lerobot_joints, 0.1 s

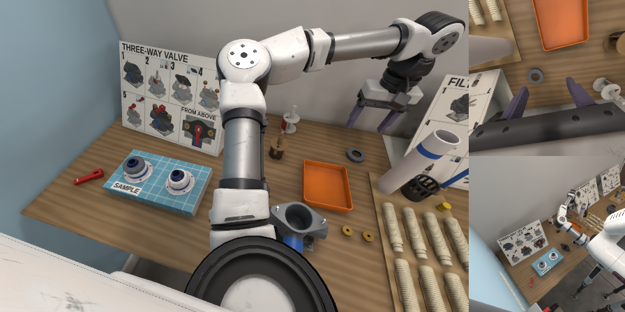R joints -23 111 86 89 69 94 -71, 728 -222 978, 0 0 -100, -5 100 0, 72. Torso joints 547. Base. Camera 243 21 1333, 60 18 -78, 28 -96 0
{"j1.pos": -22.7, "j2.pos": 111.5, "j3.pos": 85.9, "j4.pos": 88.9, "j5.pos": 68.6, "j6.pos": 94.3, "j7.pos": -70.7, "grip.pos": 66, "t1.pos": 547.1, "forward.pos": 0.0, "left.pos": 0.0, "turn_left.pos": 0.0}

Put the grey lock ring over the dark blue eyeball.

{"j1.pos": -16.7, "j2.pos": 109.3, "j3.pos": 90.8, "j4.pos": 83.9, "j5.pos": 71.0, "j6.pos": 91.0, "j7.pos": -78.9, "grip.pos": 66, "t1.pos": 547.0, "forward.pos": 0.1, "left.pos": 0.0, "turn_left.pos": 0.0}
